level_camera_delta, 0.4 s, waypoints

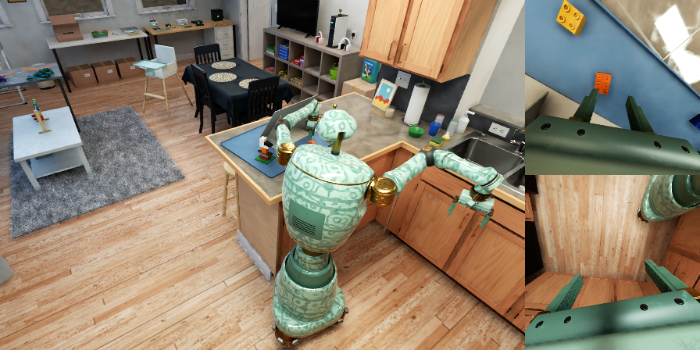R 858 917 919, 0 100 0, -80 0 59, 110. L 332 1029 1803, 0 100 -2, -42 -2 -91, 50. Base. Camera 1098, 0 60 80, 100 0 0

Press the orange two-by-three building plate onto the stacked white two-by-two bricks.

R500500500 L520508514501499499500 B500500500
